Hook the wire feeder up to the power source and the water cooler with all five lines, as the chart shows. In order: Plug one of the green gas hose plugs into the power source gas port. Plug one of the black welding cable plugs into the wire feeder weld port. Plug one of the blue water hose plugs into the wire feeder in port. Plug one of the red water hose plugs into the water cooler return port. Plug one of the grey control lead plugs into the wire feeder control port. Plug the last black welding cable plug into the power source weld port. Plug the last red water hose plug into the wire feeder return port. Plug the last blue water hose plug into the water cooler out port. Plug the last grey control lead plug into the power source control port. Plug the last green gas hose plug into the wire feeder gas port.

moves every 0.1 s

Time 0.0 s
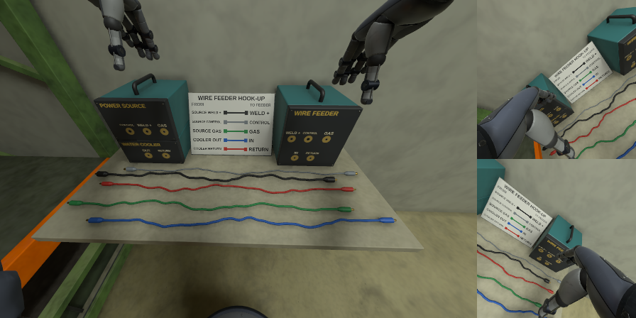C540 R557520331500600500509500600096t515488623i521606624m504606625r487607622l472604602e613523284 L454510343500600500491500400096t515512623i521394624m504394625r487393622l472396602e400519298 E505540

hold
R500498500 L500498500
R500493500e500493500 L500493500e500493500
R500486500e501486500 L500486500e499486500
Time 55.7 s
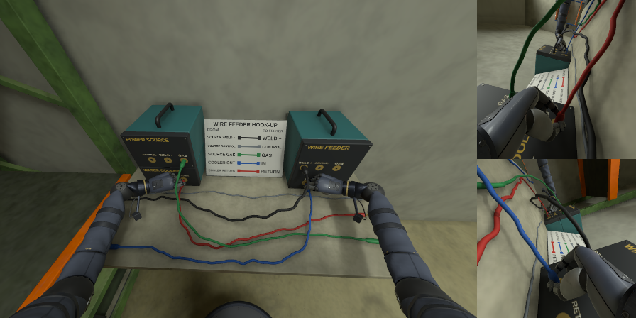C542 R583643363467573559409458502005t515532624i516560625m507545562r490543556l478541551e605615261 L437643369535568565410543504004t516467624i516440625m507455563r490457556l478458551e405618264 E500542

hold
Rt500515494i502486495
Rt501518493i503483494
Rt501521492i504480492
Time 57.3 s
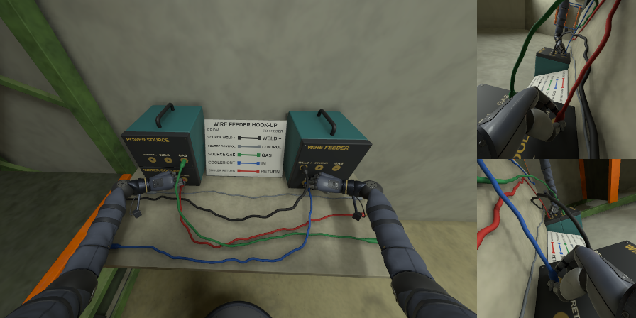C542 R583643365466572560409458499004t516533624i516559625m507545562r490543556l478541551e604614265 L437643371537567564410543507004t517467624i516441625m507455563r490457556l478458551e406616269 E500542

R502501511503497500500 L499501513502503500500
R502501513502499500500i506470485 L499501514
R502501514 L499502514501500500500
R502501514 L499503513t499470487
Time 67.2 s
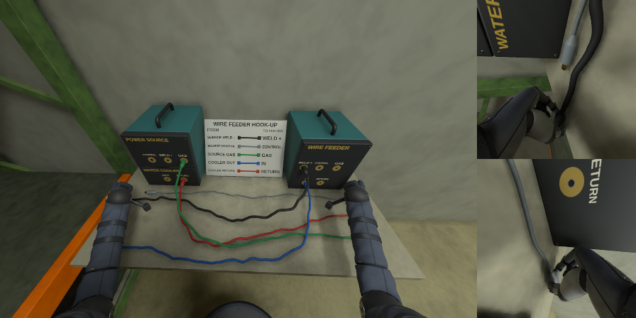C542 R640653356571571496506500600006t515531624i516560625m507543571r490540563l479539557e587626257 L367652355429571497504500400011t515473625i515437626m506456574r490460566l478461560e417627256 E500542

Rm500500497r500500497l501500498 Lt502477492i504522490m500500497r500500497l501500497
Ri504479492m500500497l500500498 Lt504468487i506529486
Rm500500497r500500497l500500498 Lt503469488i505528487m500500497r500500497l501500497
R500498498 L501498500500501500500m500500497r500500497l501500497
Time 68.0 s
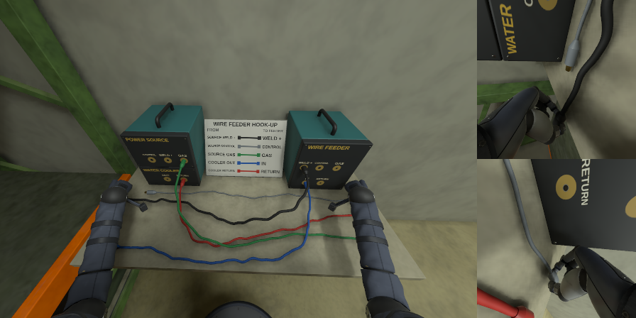C542 R639650353570571498501502600005t515532624i518560626m507544565r490541558l479540553e590626253 L368649355430572500497498400009t515471624i516439625m506456568r490460560l479461554e413625254 E500542

R491480487498488503500m500501498l500501499 L514477498496515497500m500500497r500499498l500499498e483493494
R487481489497486502500t503517494i500481492m500501499r500501499l500501499 L519479498496517496500e484494494
R484483492498484502500t503517495i500482493r500502499 L522481498496518496500m500500497r500499498
R481484495498483502500 L524482498497518496500
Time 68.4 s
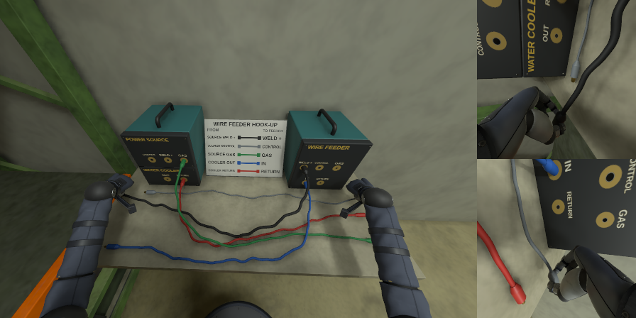C542 R633641349567574511478505597007t516531624i516560625m507545563r490542556l478542551e597624245 L376639355436576514470492405009t515471624i516439625m506456564r490459557l479460552e406622251 E500542

R479485496498483502500t503519494i503482493 L524483497497518496500m500499498r499499499l500499499
R479485496499483502500 L524483497497517497500
R479485496499482503500 L525483498497517497500
R479485497499482503500 L525483498498518496500
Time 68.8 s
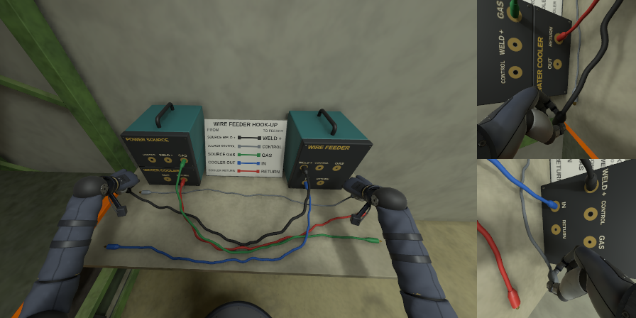C542 R624635348561575525456506589007t517531625i516560625m507545563r490543556l478542551e605620241 L386632354443578525448490415009t515471624i515439625m506455562r490458556l478459551e399618250 E500542

R480486497500483503500 L523483498499518495500
R481486497501483504500 L522483498500517494500
R482486497503484505500t500519493 L522483498501516493500
R483487497504484506500 L521484498502516492500e498497501
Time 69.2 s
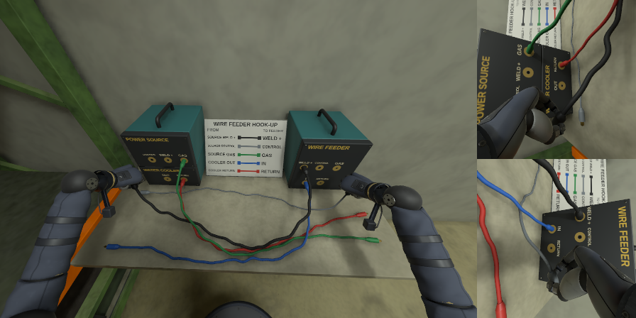C542 R614628347546578542431502573007t517531625i516560625m507545563r490543556l478542551e611616237 L399624354460583540425495434009t515471624i516439625m506455562r490458556l478459551e395615250 E500542

R484488497505484507500e506495494 L521485498503516491500e500499502
R485488497505485507500t501520493i504481492 L521486498503516491500
R484488498505485507500t501521493i504480492 L521486498503516492500
R484487498506484507500t501522493i504479492 L521485498504516492500
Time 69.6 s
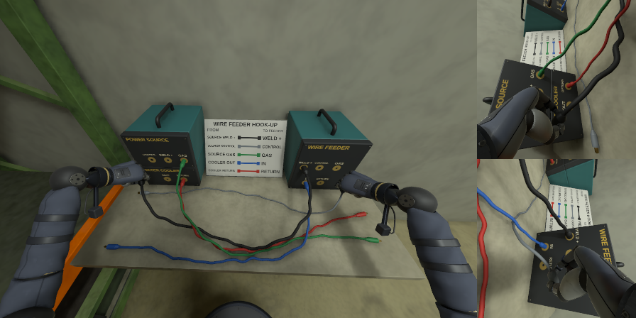C542 R605622346527578557416489554006t516531624i518560626m507545563r490543556l478542551e614614235 L409618353482584551411508455009t513471624i516439625m506455562r490458556l478459551e394614252 E500542

R484488498506484507500t501523492i502478491 L520485498504516491500t506470488r500499499
R485489499505485508500t502523492 L519487500503515491500
R486491502505485508500t504521493i498477490 L517489502503515491500
R489495506505485509500t506519493i497478490 L515493506502515490500
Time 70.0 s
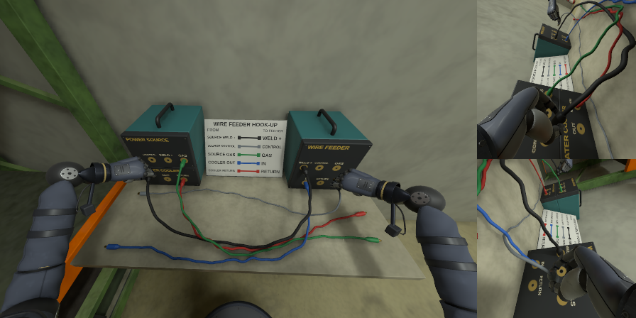C542 R598617347503574567408476531004t513533624i524560626m507545563r490543556l478542551e614613236 L418612354506582558405522478009t514471624i516439625m506455562r490457556l478459551e395614255 E500542

R491498509505485509500t508518494 L511497510502515489500
R494500512504487509500t509517494i497480491 L508499512502514489500
R496501512503489509500i503482493 L506501512501511490500
R496501510502491507500t503520494 L504501510501509493500
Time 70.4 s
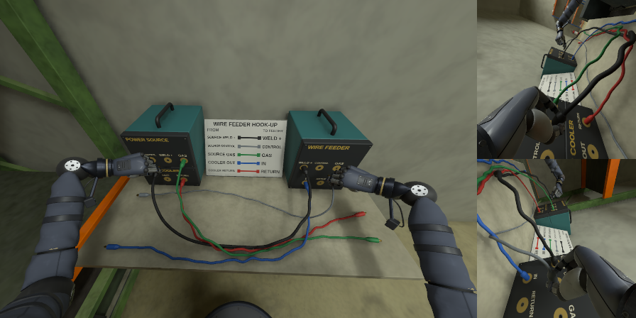C542 R594617351479568570408461510007t519530625i517559625m507545563r490543556l478542551e612614245 L423611358531577556407538499009t514471624i516439625m506455562r490457556l478459551e398612264 E500542

R497500506502494504500t500521493i502482493 L502501506500506495500
R499500503501497502500 L501500503500503497500
hold
hold
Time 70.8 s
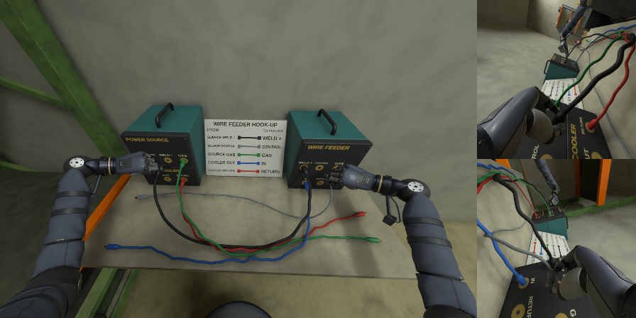C542 R593617353472566570410458504007t519531625i517559625m507545563r490543556l478542551e611614249 L424611360538575555410542505009t514471624i516439625m506455562r490457556l478459551e399612268 E500542

R500500500500500500500 Lt506469487
R500500500
hold
hold
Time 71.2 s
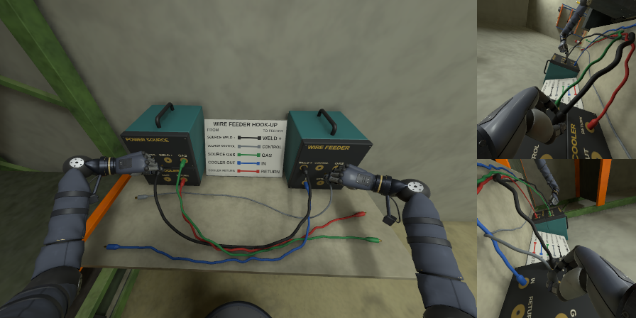C542 R593617354472566570410458504007t519531625i517559625m507545563r490543556l478542551e611614249 L424611360538575555409542505009t516471624i516439625m506455562r490457556l478459551e399612268 E500542

hold
R500500503500499500500t499520493 L501500503498500500500
R499500507500497500500 L503500507497500500500
R497500512500495500500 L505500512496500501500
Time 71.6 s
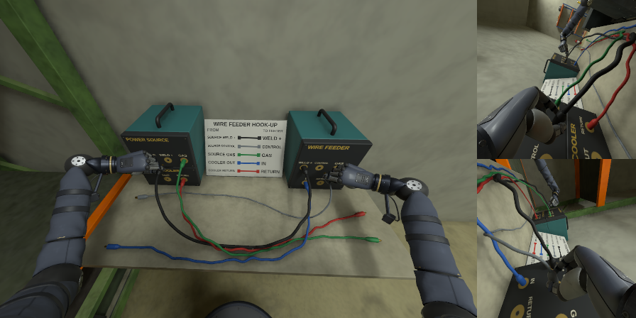C542 R592617355471565570409458502007t517531624i517559625m507545563r490543556l478542551e611614252 L425611362538576553409542504009t516471624i515439625m506455562r490457556l478459551e399611270 E500542

R496501515500494500500 L506500515495500501500t503470488
R497500513500495500500 L505499514496499500500
R498500508500496500500 L503500509497499500500
R499499503 L501499503
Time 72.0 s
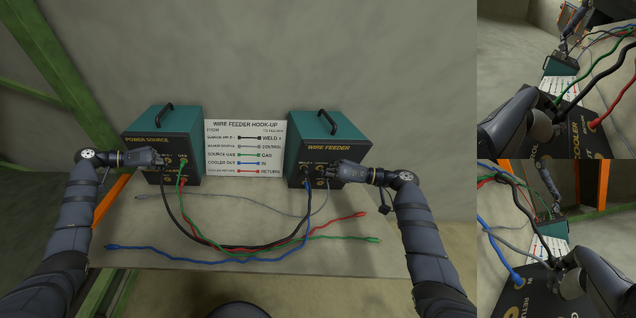C542 R591618360465565567410457495006t516531624i517560625m507545563r490543556l478542551e610611259 L427612367537579549409542500009t516471624i515439625m506455562r490457556l478459551e401608275 E500542

hold
R500500500
hold
hold
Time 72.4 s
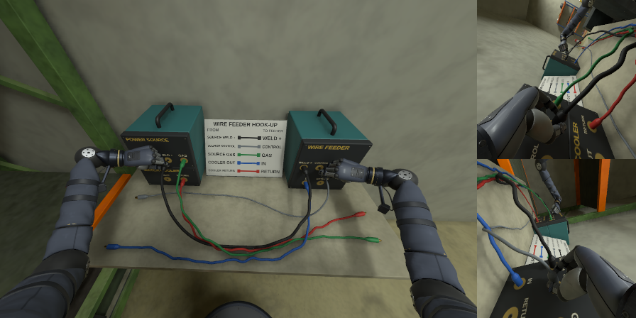C542 R591617361465565567410457494006t516531624i517560625m507545563r490543556l478542551e610611260 L427611367536579549409542500009t516471624i515439625m506455562r490457556l478459551e401608276 E500542

hold
L500500500
hold
hold
hold
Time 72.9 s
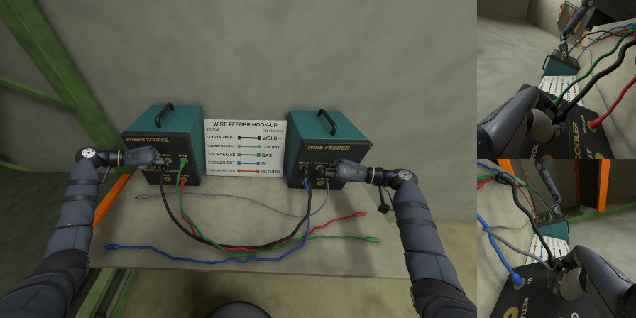C542 R591618361465565567410457494006t516531624i517560625m507545563r490543556l478542551e610611260 L427612367536579549409542500009t516471624i515439625m506455562r490457556l478459551e401608275 E500542

hold
hold
R499499499500501500500 L500499499500502500500t502470488
R499499499500502500500 L500499500501503499500
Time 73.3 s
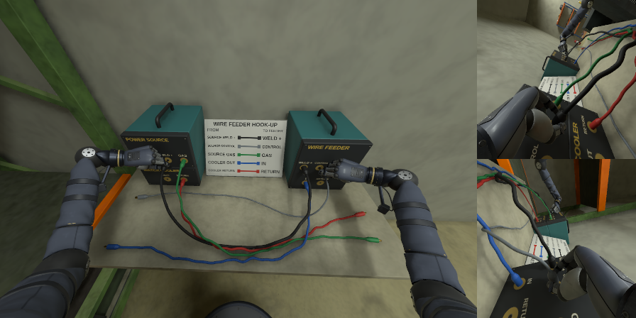C542 R591617360466565567410457495006t516531624i517560625m507545563r490543556l478542551e610612259 L427611367537579548409542502009t516471624i515439625m506455562r490457556l478459551e401608276 E500542

R499500501 L499500501501503499500
R500500504499501500500 L500500503501503500500
R500500506 L500500506
R500500506 L500500507
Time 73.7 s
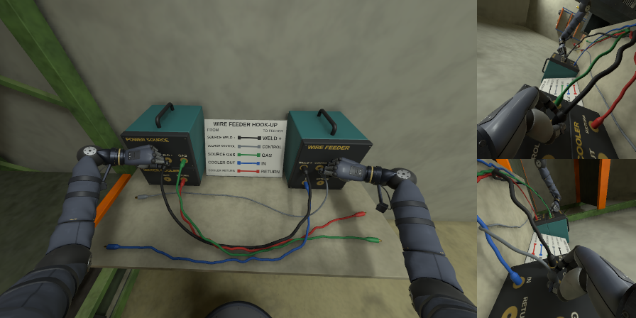C542 R591617362467566567410457497006t516531624i517560625m507545563r490543556l478542551e610611260 L427612369539578548409542505009t516470624i515438625m506455562r490457556l478459551e401607278 E500542

R500500504 L500499505
R501499503 L500499503
hold
hold
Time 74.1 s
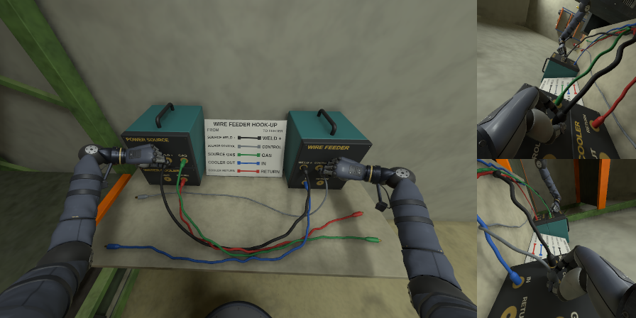C542 R591617363466566567410457497006t517531624i517560625m507545563r490543556l478542551e610611262 L427612370539578548409542505009t516471624i516438625m506455562r490457556l478459551e402606280 E500542

hold
R501500504
R500500503
R500500502t500520493i502480492 L500500502
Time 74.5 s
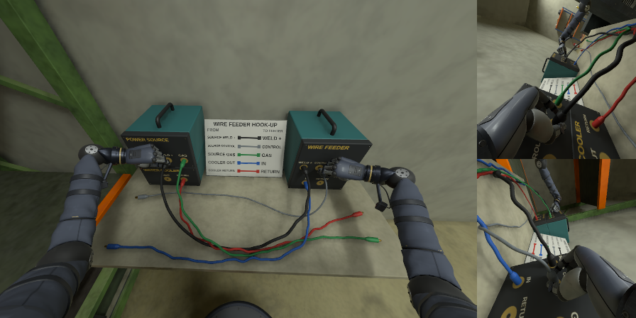C542 R591617363466566567410457497006t517531624i517560626m507545563r490543556l478542551e610611262 L427612370539578548409542505009t516471624i516438625m506455562r490457556l478459551e402606280 E500542

R501500501
hold
R500500501
R501499501
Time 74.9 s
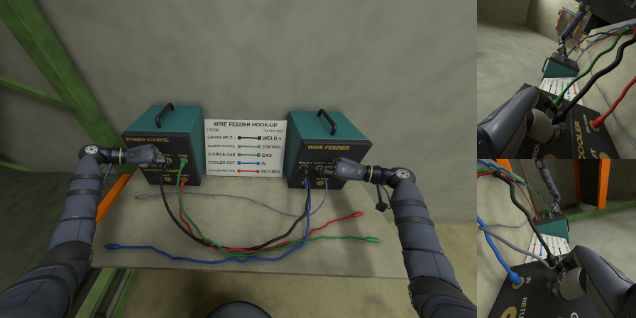C542 R590617363467566567410457497006t517531624i516559625m507545563r490543556l478542551e610611261 L427612370539578548409542505009t516471624i516438625m506455562r490457556l478459551e402606280 E500542

R501500501
R502501500
R502501500 Lt501470488i505529487
R501500501
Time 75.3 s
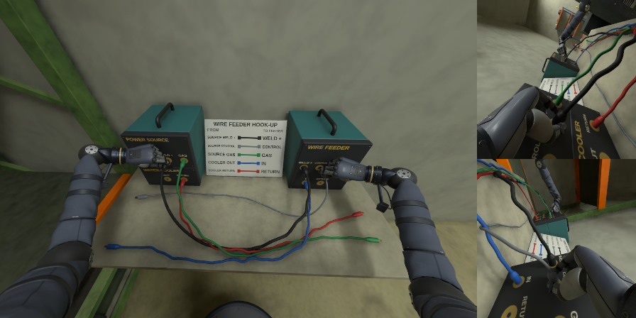C542 R591617362467566567410457497006t517531624i516559625m507545563r490543556l478542551e610611261 L427612370539578548409542505009t516471624i516438625m506455562r490457556l478459551e402606279 E500542

R500500502
hold
R500500502
R499501503t499521493
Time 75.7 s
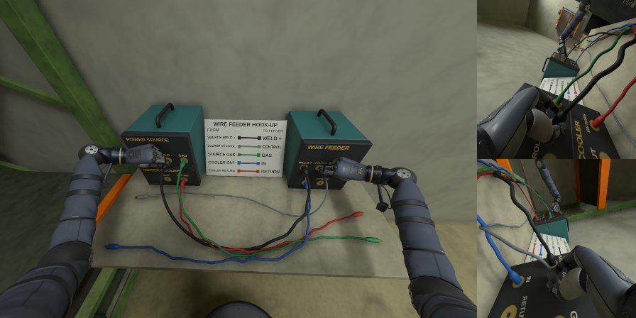C542 R591617363467566567410457497006t517531624i516559625m507545563r490543556l478542551e610611261 L427612370539578548409542505009t516471624i517439625m506455562r490457556l478459551e402606280 E500542

hold
R500500501
R501501500
R500502501
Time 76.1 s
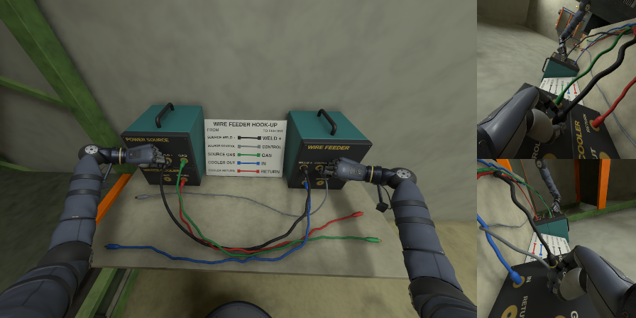C542 R591617362467566567410458497006t516531624i516559625m507545563r490543556l478542551e610611261 L427612370539578548409542505009t516471624i517439625m506455562r490457556l478459551e402606280 E500542

R499502501
R498501500
R498501500
R499501501
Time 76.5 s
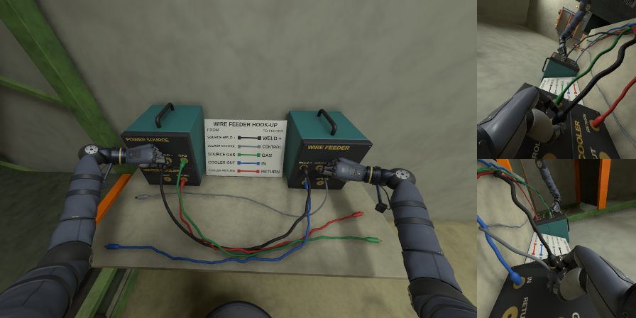C542 R590618362467566567410457497006t515531624i516559625m507545563r490543556l478542551e610612261 L427612370539578548409542505009t516471624i517438625m506455562r490457556l478459551e402606279 E500542

R500501502
R501500502
hold
hold
hold
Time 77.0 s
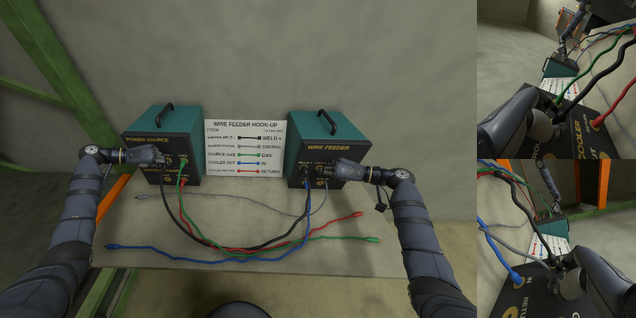C542 R590618362467566567410457497006t515531624i516559625m507545563r490543556l478542551e610612261 L427612370539578548409542505009t516471624i517438625m506455562r490457556l478459551e402606280 E500542

R500498501
hold
R500500500
R499499499
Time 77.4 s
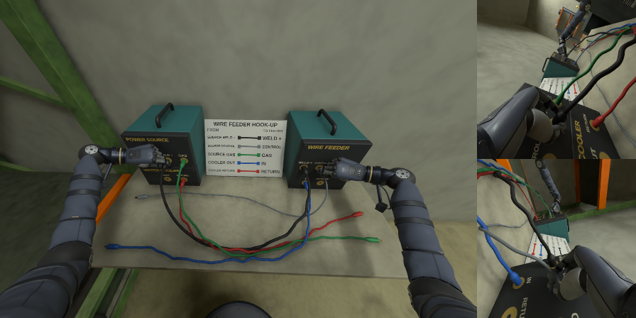C542 R590618362467566567410458497007t515531624i516559625m507545563r490543556l478542551e610612261 L427612370539578548409542505009t516471624i517439625m506455562r490457556l478459551e402606279 E500542

R500499501
Rt502520493
R501500503
hold
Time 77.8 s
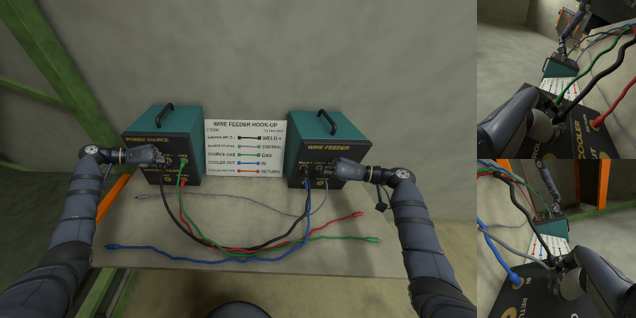C542 R590617362466566567410457497006t515531624i516559625m507545563r490543556l478542551e610611261 L427612370539578548409542505009t516471624i517438625m506455562r490457556l478459551e402606280 E500542

Lt503470488i504529486
R501501501
R501500500
R502499501
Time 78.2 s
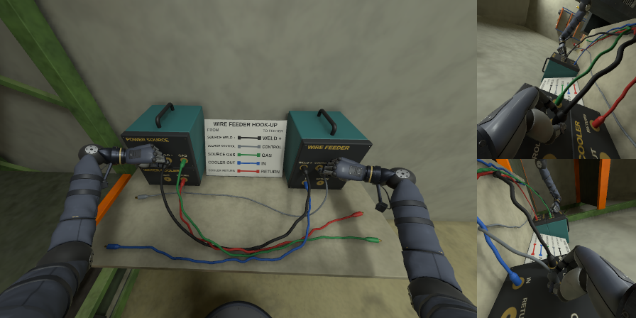C542 R590617362467566567410457497007t515531624i516559625m507545563r490543556l478542551e610611261 L427612370539578548409542505009t516471624i516439625m506455562r490457556l478459551e402606280 E500542

R501499500
R501500499
R500500500
R500500502
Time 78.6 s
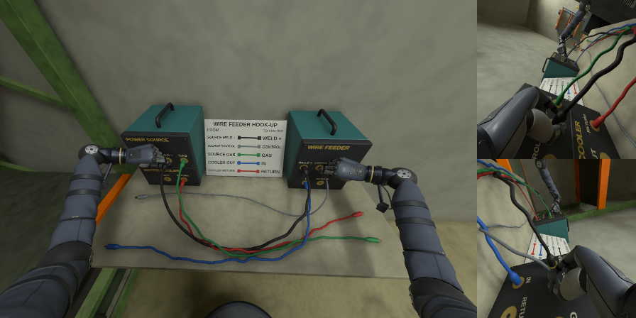C542 R591617362467566567410457497007t515531624i516559625m507545563r490543556l478542551e610611261 L427612370539578548409542505009t516471624i516439625m506455562r490457556l478459551e402606279 E500542

hold
R500500503
hold
hold
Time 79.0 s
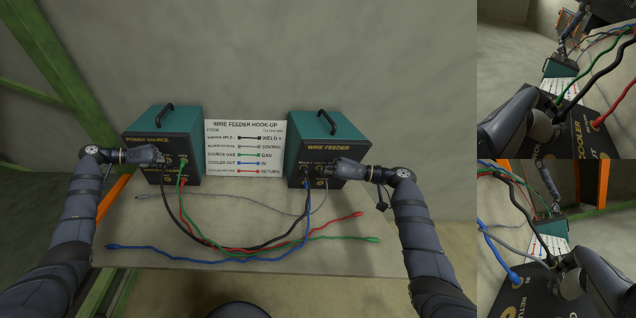C542 R591617363467566567410457497007t516531624i516559625m507545563r490543556l478542551e610611261 L427612370539578548409542505009t516471624i516439625m506455562r490457556l478459551e402606280 E500542

hold
R501501500t501521493
R502501500
hold
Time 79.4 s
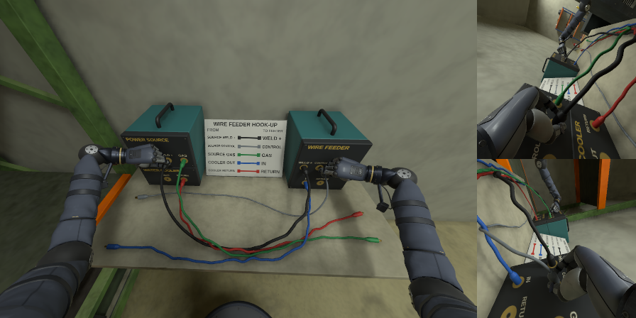C542 R591617362467566567410457497006t515531624i516559625m507545563r490543556l478542551e610611261 L427612370539578548409542505009t516471624i516439625m506455562r490457556l478459551e402606280 E500542

R501502500
hold
R500500501
R500499502
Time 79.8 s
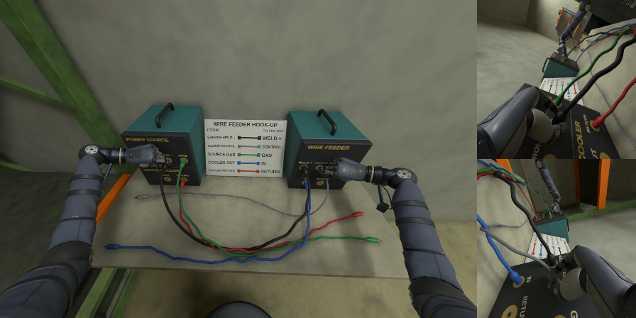C542 R591617362467566567410457497006t515531624i516559625m507545563r490543556l478542551e610611261 L427612370539578548409542505009t516471624i516439625m506455562r490457556l478459551e402606279 E500542

R500500503 Lt501470488
hold
R500500502
R500500501
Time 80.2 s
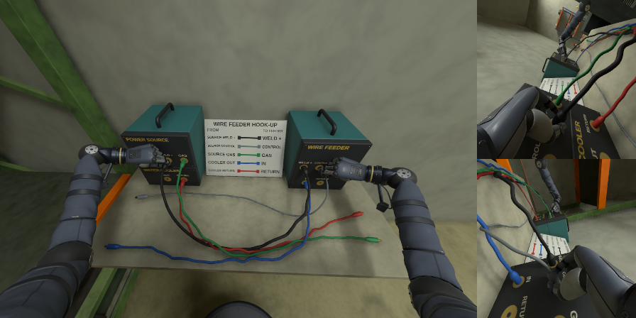C542 R591617362467566567410457497007t515531624i516559625m507545563r490543556l478542551e610611261 L427612370539578548409542505009t516471624i516439625m506455562r490457556l478459551e402606280 E500542

R501502500
R500502501
R499502500
R499502499
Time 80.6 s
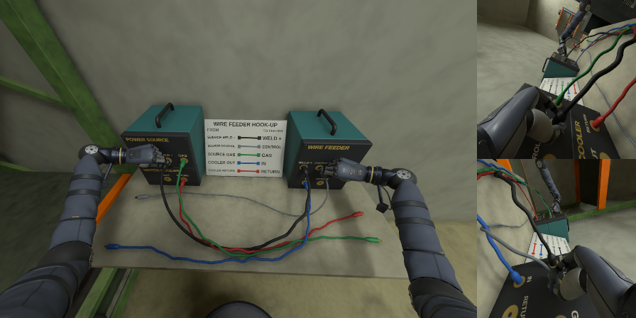C542 R591618362467566567410457497007t515531624i516559625m507545563r490543556l478542551e610611261 L427612370539578548409542505009t516471624i516439625m506455562r490457556l478459551e402606279 E500542

R499501501
R500500502
R500500502
R500500503
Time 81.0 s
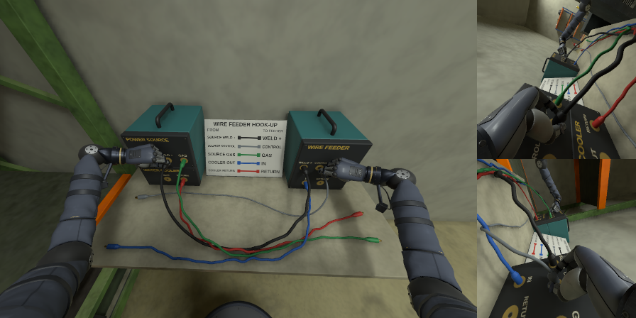C542 R591618362467566567410457497006t515531624i516559625m507545563r490543556l478542551e610611261 L427612370539578548409542505009t516471624i516439625m506455562r490457556l478459551e402606280 E500542

hold
R501500502
hold
R501500503
